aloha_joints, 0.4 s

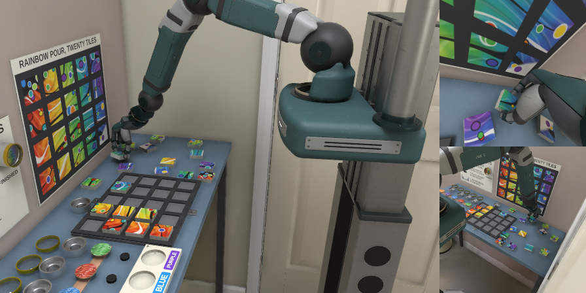R joints 24 67 88 -13 17, 648 -241 33, 11 14 -98, 79 -61 0, 26, tips 15 19 124, 15 74 125, 7 44 63. Torso joints 778. Base. Camera 227 899 593, 7 -91 -41, -100 -9 2
[0.427, 1.167, 1.534, -0.229, 0.292, 0.27, 0.015, 0.019, 0.124, 0.015, 0.074, 0.125, 0.007, 0.044, 0.063, 0.778, 0.000, 0.000, 0.000]

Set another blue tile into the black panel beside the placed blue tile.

[0.358, 0.979, 1.823, -0.338, 0.226, 0.11, 0.015, 0.029, 0.122, 0.016, 0.064, 0.123, 0.007, 0.045, 0.063, 0.778, 0.000, 0.000, 0.000]
